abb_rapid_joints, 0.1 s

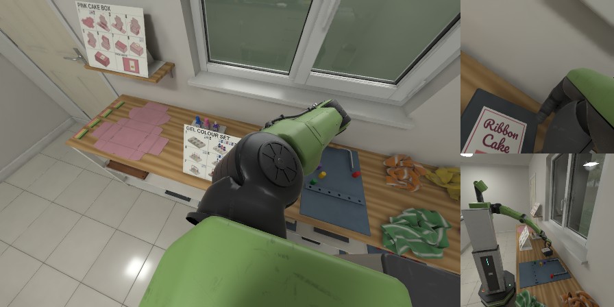R joints -65 57 36 13 140, -132 -751 889, 0 7 -100, 0 -100 -7, 24, tips 15 19 124, 15 74 125, 7 43 74, -10 40 66. Torso joints 841. Base. Head -72 56. Camera 70 -68 1585, 17 -53 -83, -95 -31 0
MoveAbsJ [-64.9,56.9,36.4,12.8,139.5], vmax, fine, tool0;
g_MoveTo 24.5;
Set_thumb [14.6,19.4,124.1];
Set_index [15.2,74.5,125.0];
Set_middle [6.5,43.2,74.4];
Set_ring [-10.1,39.9,65.8];
Set_torso [841.4];
Set_base [0.0,0.0,0.0];
Set_head [-72.0,56.0];

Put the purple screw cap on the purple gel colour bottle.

MoveAbsJ [-65.4,57.2,37.4,12.0,140.0], vmax, fine, tool0;
g_MoveTo 24.6;
Set_thumb [14.7,19.2,124.2];
Set_middle [6.5,43.2,74.5];
Set_ring [-10.1,40.0,65.4];
Set_base [-32.7,0.0,0.0];
